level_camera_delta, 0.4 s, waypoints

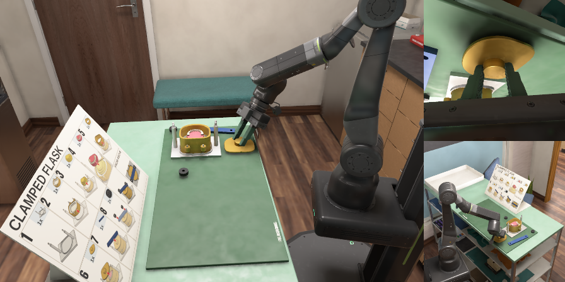R 83 617 908, -47 83 -28, 52 0 -86, 31. Base. Camera 652, -1 56 83, 100 2 0

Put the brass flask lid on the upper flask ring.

R500446500500500500469 B500500500
